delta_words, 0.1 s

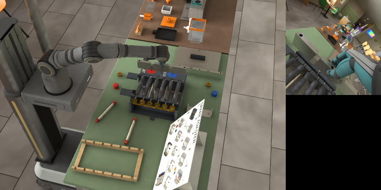R 62 1254 1254, -1 100 1, 22 -1 98, 9, tips 12 27 105, 17 49 105, 3 49 105. Base. Camera 1458, -2 77 64, 100 3 0

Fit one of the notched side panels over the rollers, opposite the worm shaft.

R down 7 close 9t500514496i500493497m500494497
